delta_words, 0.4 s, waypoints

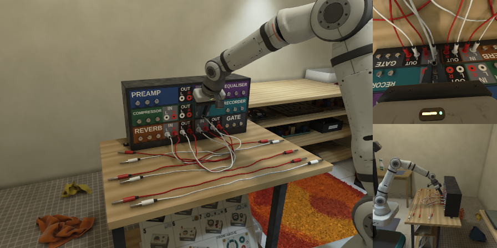R 60 292 895, -19 85 50, -93 0 -36, 12. Base. Camera 422, 0 35 94, 100 1 0

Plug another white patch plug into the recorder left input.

R left 7 down 1 away 19 tipaway 0 close 11 B500500500
